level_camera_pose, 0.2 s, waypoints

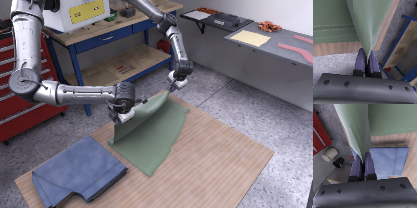R -154 618 638, -27 93 25, 67 37 -65, 6. L 94 711 991, -26 93 25, -67 -37 65, 7. Base. Camera 822, 0 64 77, 100 0 0
R462655409473593525567537435006 L524678498474593525433463565007 B500500500

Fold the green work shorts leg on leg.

R463656408473593526566537435007 L524678497474593526433463565005
